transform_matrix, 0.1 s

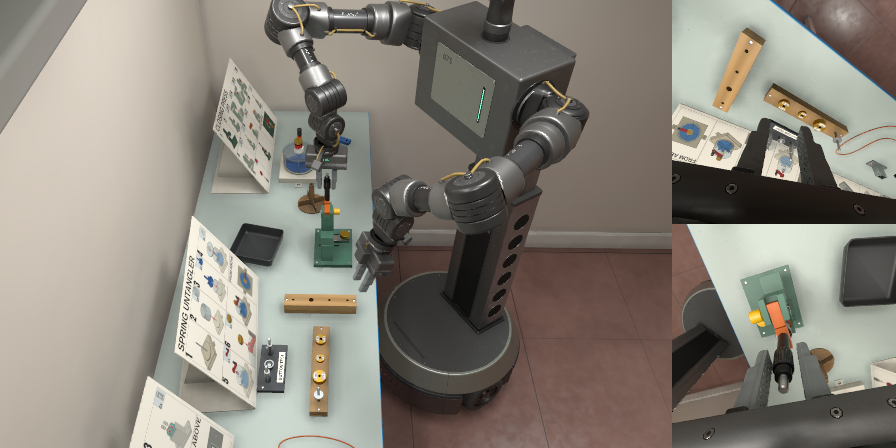R 432 -156 248, 0 0 -100, 82 -57 0, 28. L 527 168 213, 34 -7 -94, 20 98 0, 30. Base. Camera 1102 979 1404, -37 -60 -71, -85 52 1
right matrix: 0.574 0.819 0.000 0.432 0.819 -0.574 -0.004 -0.156 -0.003 0.002 -1.000 0.248; gripper: 0.028
left matrix: -0.920 0.199 0.336 0.527 0.186 0.980 -0.071 0.168 -0.344 -0.003 -0.939 0.213; gripper: 0.030
base: 0.000 0.000 0.000

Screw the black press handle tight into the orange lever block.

right matrix: 0.516 0.857 0.000 0.432 0.857 -0.516 -0.004 -0.156 -0.003 0.002 -1.000 0.248; gripper: 0.000
left matrix: -0.921 0.199 0.336 0.527 0.186 0.980 -0.071 0.168 -0.343 -0.003 -0.939 0.213
